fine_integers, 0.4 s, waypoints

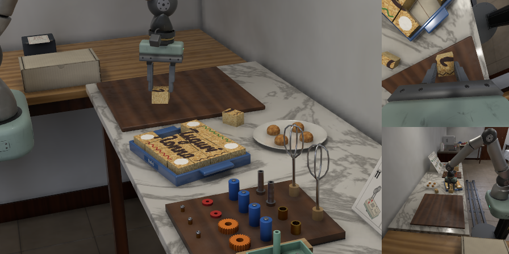R 484 -42 904, -9 -1 -100, -93 36 8, 43. Base. Camera 112 -1574 1441, 26 89 -38, 95 -30 -5
48364,-4165,90405,17341,-25241,-613,4260,0,0,0

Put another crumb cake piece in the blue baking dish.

46485,-15918,90254,22324,-20298,-1463,4094,2,-7,0
